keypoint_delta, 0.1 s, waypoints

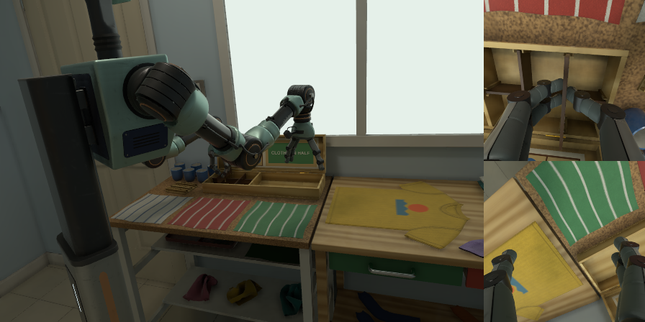R 180 394 1152, 0 100 0, -63 0 78, 126, tips 0 -75 146, 12 74 147, -12 74 147. L -146 521 1471, 7 100 -3, -93 7 35, 0, tips 0 9 145, 12 -7 146, -12 -7 146. Base. Camera 599, -3 30 95, 99 10 0

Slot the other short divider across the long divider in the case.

R500500500500501500500501500 L500510500500501500499501499t500478488i500520489m500518491 B500500500
